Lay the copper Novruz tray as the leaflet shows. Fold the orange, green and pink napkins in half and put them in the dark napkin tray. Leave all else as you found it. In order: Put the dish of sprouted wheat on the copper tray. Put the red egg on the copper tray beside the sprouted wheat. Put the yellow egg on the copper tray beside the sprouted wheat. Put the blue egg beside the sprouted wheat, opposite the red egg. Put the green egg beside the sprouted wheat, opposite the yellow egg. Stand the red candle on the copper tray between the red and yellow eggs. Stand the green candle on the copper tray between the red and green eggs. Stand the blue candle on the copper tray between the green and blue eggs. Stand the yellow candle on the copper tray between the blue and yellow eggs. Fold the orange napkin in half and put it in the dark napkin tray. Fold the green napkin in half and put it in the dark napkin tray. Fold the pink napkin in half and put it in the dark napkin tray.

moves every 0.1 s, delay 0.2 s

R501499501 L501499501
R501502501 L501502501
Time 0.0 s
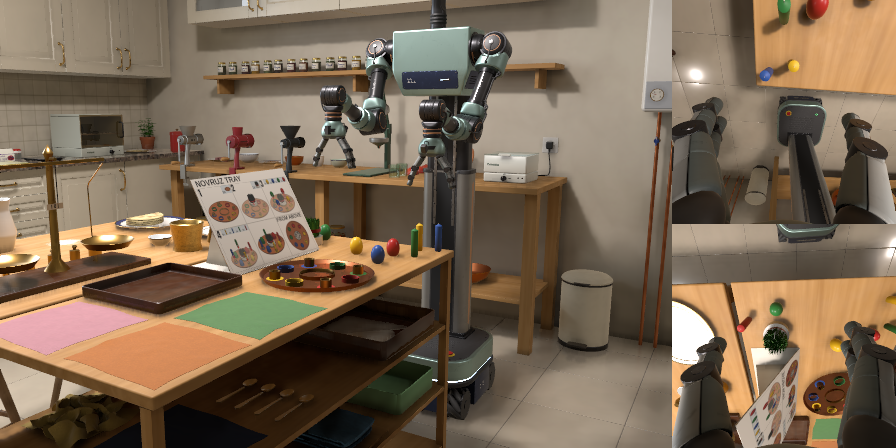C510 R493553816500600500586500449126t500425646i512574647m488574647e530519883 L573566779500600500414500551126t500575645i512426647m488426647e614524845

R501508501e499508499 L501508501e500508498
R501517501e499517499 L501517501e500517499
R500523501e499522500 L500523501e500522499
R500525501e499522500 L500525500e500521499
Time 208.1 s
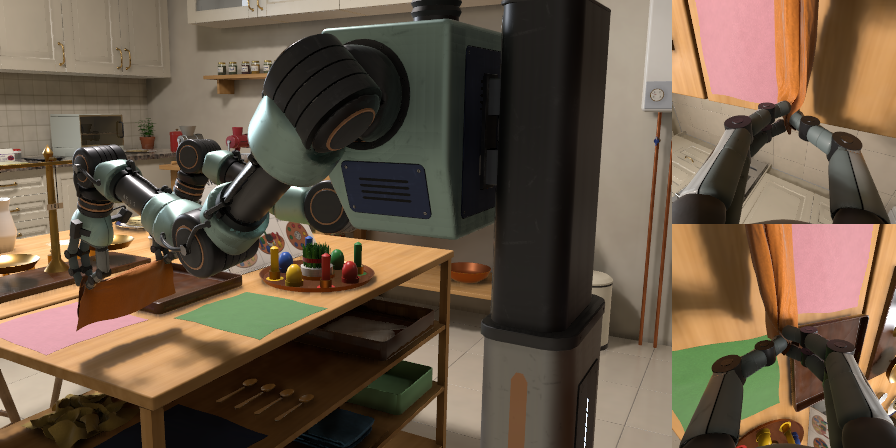C510 R408583584463592514422461549000t500495642i512506645m488507644e499550543 L381583542472592528578539451000t500514645i512500647m488497646e457550476

B527455501
B529450502
B532445502
B534442502
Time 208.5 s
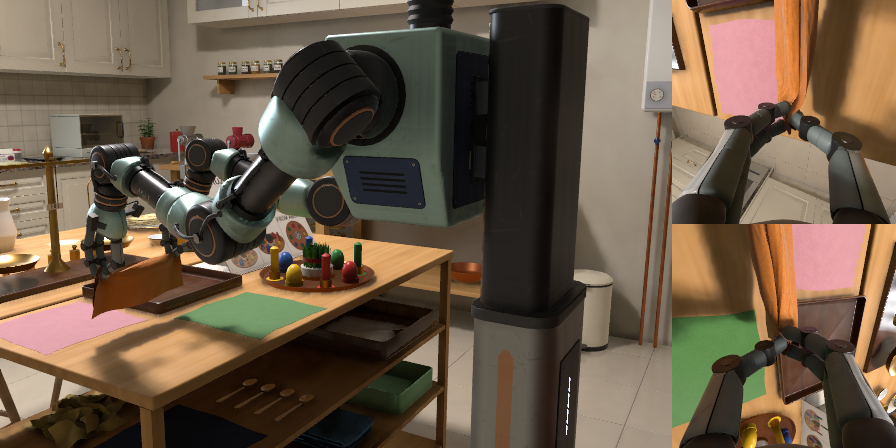C510 R408583605463592514422461549000t500495642i512506645m488507644e499550561 L381583563472592528578539451000t500514645i512500647m488497646e457550493

B535442502
B535442502
B533444502
B531446502
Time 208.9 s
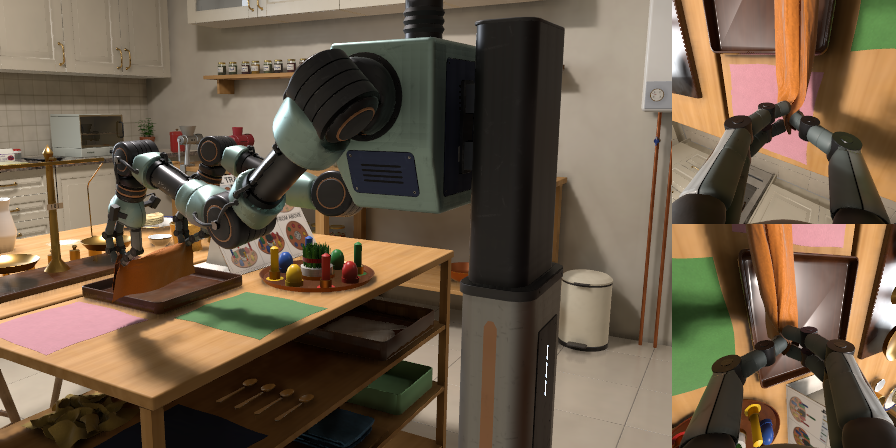C510 R408583632463592513422461548000t500495642i512506645m488507644e500550588 L382583590471592528578539452000t500514645i512500647m488497646e458550521

B528452501
B525459501
B521466501
B515474501
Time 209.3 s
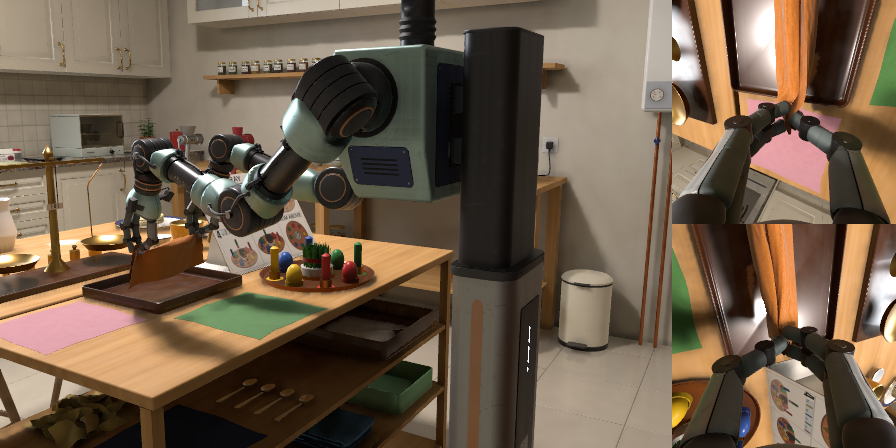C510 R408583658463592513421461548000t500495642i512506645m488507644e500550615 L383583616471592527579539452000t500514645i512500647m488497646e459550547

B509483500
B504492500
hold
hold
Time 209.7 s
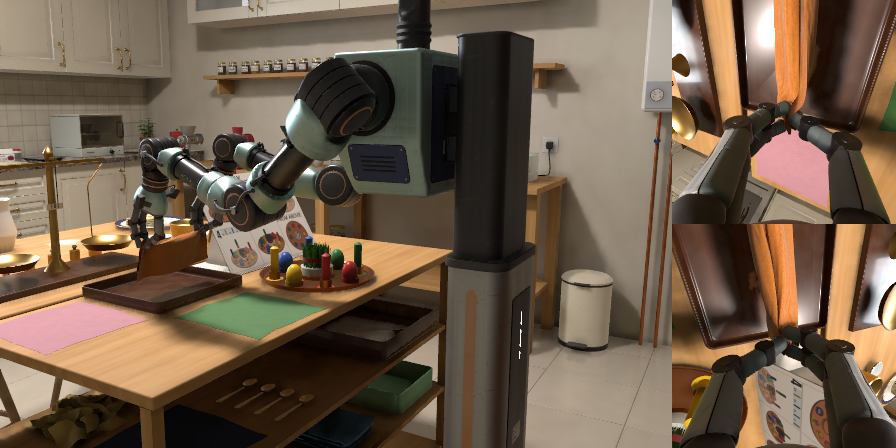C510 R408583669463592513421461548000t500495642i512506645m488507644e500550628 L383583627471592527579539452000t500514645i512500647m488497646e459550561

hold
hold
hold
hold
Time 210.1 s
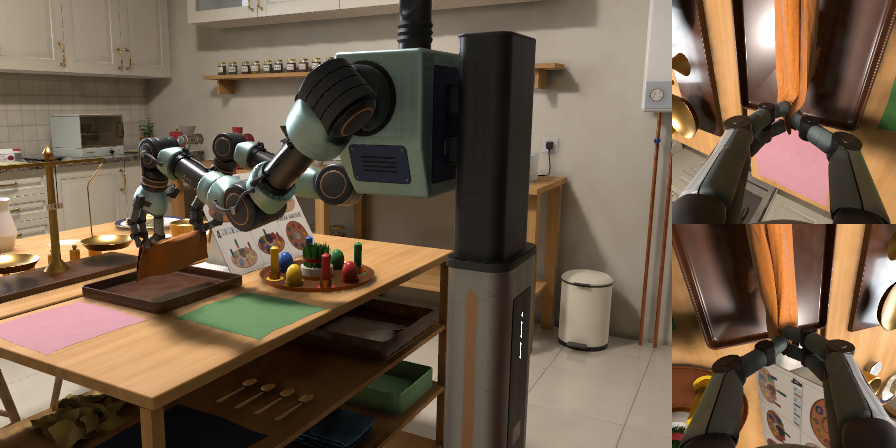C510 R408583668463592513421461548000t500495642i512506645m488507644e501550629 L383583626471592528579539452000t500514645i512500647m488497646e459550561

hold
hold
hold
R500499500 L499499500
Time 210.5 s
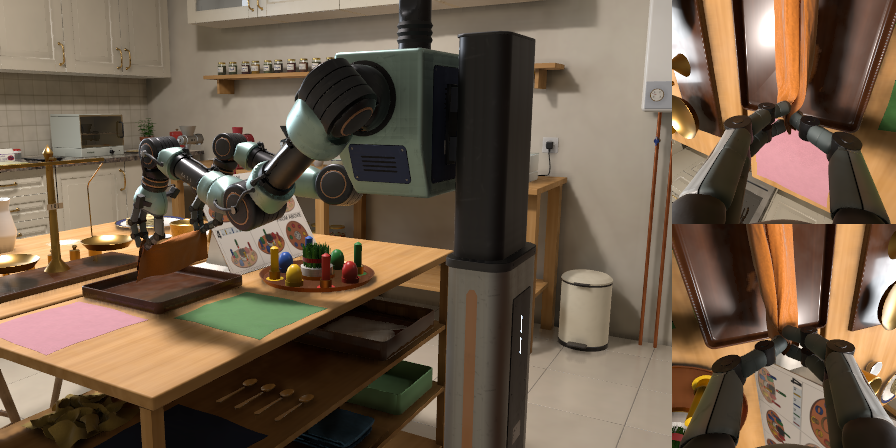C510 R408583669463592513421461548000t500495642i512506645m488507644e500550629 L383583626471592527579539452000t500514645i512500647m488497646e459550561

R498500502501500501500 L497500502501500501500
R494501504501500502500 L494501503501500502500
R491502505502500503500 L491502505502500503500
R489503507502500504500 L489502507502500504500
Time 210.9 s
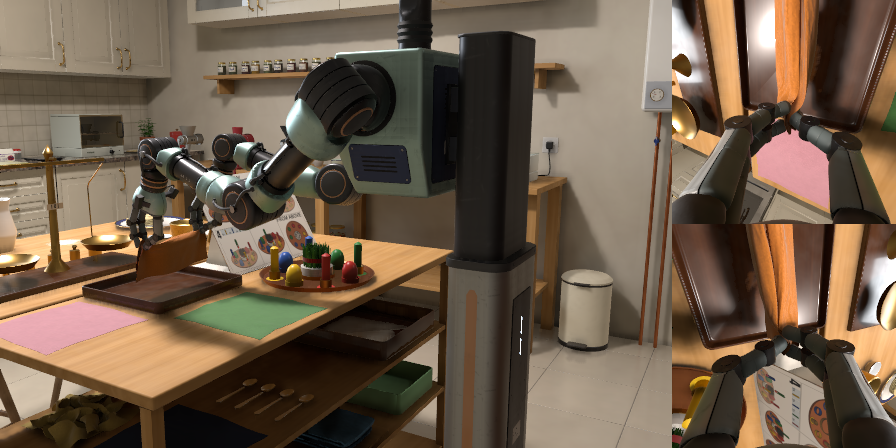C510 R407584669462591514422460548000t500495642i512506645m488507644e500550629 L381584627471591528578540452000t500514645i512500647m488497646e459550561

R488504508502500504500 L487503507503500504500
R487503508502500505500 L487504507503500504500
R486503507503500505500 L486504508503500505500
R487503507503500504500 L486503508503500505500
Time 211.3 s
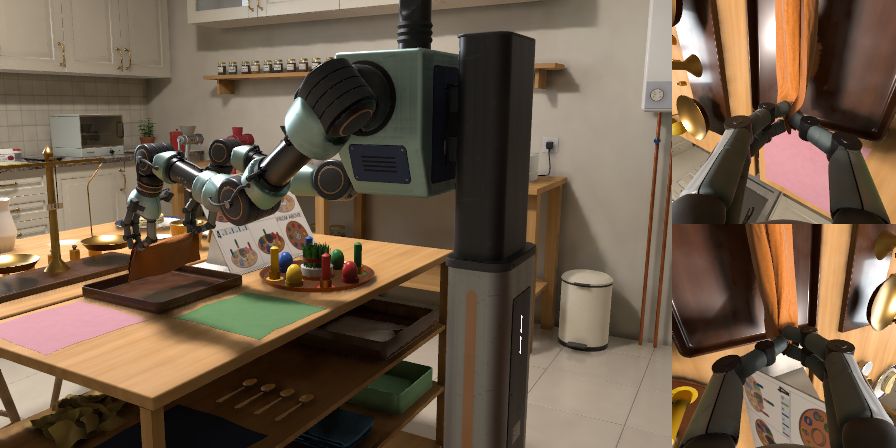C510 R402585673457589516424455547000t500495642i512506645m488507644e499547631 L376585630466589531576545454000t500514645i512500647m488497646e456548561

R487503508503500505500 L486503507503500504500
R487504508502500505500 L487503507503501504500
R487503508502500504500 L487503508503501504500
R487503508502500504500 L487503508503500505500
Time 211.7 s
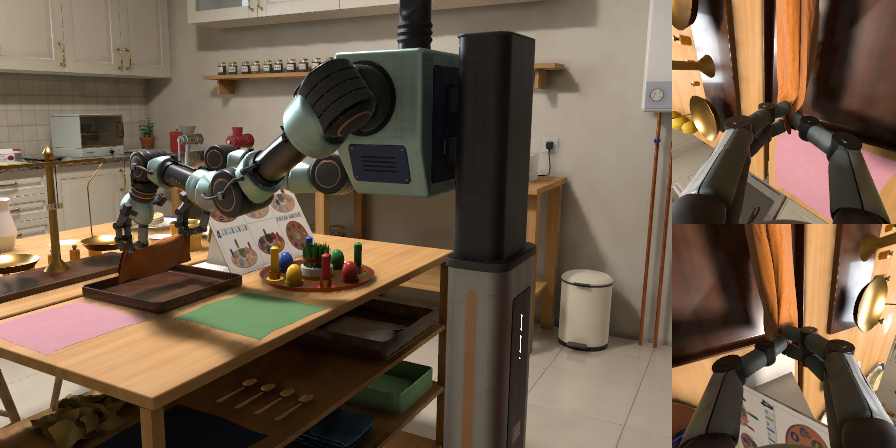C510 R395588676451585520427448545000t500495642i512506645m488507644e497544633 L369587634461585534573552456000t500514645i512500647m488497646e453544561

R488504508503500505500 L487504508503500505500
R490506507503500505500 L489506506502500504500
R491508505502500504500 L491508504502500504500
R497512501501500503500 L497512501502500502500
